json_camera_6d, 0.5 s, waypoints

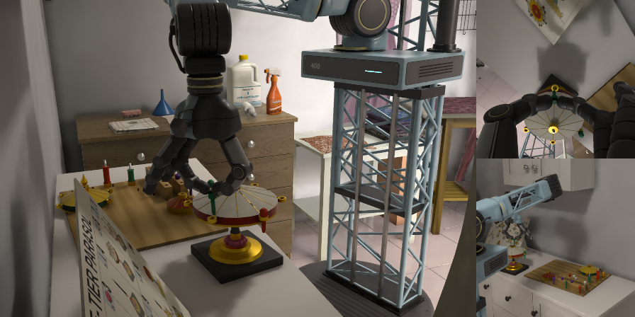R -49 59 822, 2 96 30, -89 -11 44, 6, tips 0 -18 158, 30 110 168, 0 12 161, -30 116 164. Base. Camera 1283, -2 -95 -30
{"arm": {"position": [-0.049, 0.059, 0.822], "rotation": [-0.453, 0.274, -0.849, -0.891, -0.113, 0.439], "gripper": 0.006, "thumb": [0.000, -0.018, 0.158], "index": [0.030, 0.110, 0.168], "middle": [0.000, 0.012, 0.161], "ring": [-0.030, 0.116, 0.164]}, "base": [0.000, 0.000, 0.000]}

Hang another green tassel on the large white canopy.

{"arm": {"position": [-0.052, 0.082, 0.825], "rotation": [-0.453, 0.274, -0.849, -0.891, -0.113, 0.439], "gripper": 0.000, "thumb": [0.000, -0.015, 0.157], "index": [0.030, 0.109, 0.168], "middle": [0.000, 0.008, 0.159], "ring": [-0.030, 0.116, 0.164]}, "base": [0.000, 0.000, 0.000]}
